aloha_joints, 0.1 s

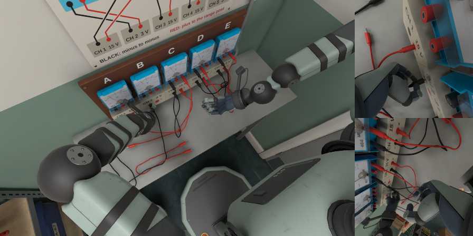R joints 110 49 42 136 5 24 89, 421 -48 174, 51 86 -4, 2 -6 -100, 11, tips 14 23 90, 14 57 91, 5 36 62, -8 34 55. L joints 107 23 34 99 14 9 99, 554 91 59, 53 -74 -42, 5 -47 88, 1, tips 13 -28 91, 15 -47 93, 6 -38 52, -9 -36 47. Torso joints 760. Base. Camera 222 179 762, 32 -20 -93, -55 -84 -1
[1.859, 0.398, 0.588, 1.733, 0.252, 0.159, 1.732, 0.02, 0.013, -0.028, 0.091, 0.015, -0.047, 0.093, 0.006, -0.038, 0.052, -0.009, -0.036, 0.047, 1.924, 0.862, 0.727, 2.379, 0.084, 0.422, 1.553, 0.14, 0.014, 0.023, 0.090, 0.014, 0.057, 0.091, 0.005, 0.036, 0.062, -0.008, 0.034, 0.055, 0.760, 0.000, 0.000, 0.000]

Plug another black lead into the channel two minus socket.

[1.831, 0.432, 0.598, 1.679, 0.183, 0.112, 1.703, 0.00, 0.018, -0.047, 0.080, 0.019, -0.028, 0.079, 0.006, -0.038, 0.052, -0.009, -0.036, 0.047, 1.922, 0.861, 0.727, 2.370, 0.082, 0.415, 1.552, 0.14, 0.013, 0.022, 0.090, 0.014, 0.056, 0.091, 0.005, 0.037, 0.062, -0.008, 0.034, 0.055, 0.760, 0.000, 0.000, 0.000]
